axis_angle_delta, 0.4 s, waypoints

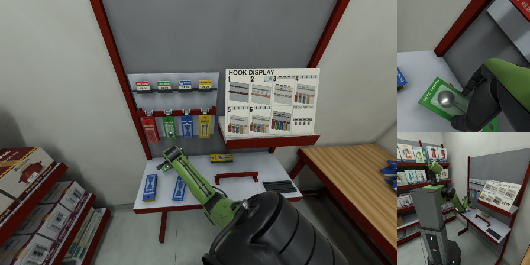R 606 -305 91, 6 -15 -99, 97 -21 9, 26, tips 15 18 124, 15 74 125, 7 45 63, -10 42 56. Base. Head -44 38. Camera 112 -61 732, 56 -55 -62, -70 -71 0

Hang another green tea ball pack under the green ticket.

position: -3.4 1.6 2.8; rotation: -0.64 -0.18 0.75 28.8; gripper: 1.0; thumb: 0.1 1.0 -0.2; index: 0.1 -1.1 -0.2; middle: 0.0 0.0 0.0; ring: 0.0 0.0 0.0
base: 0.0 0.0 0.0
head: 0.1 0.0
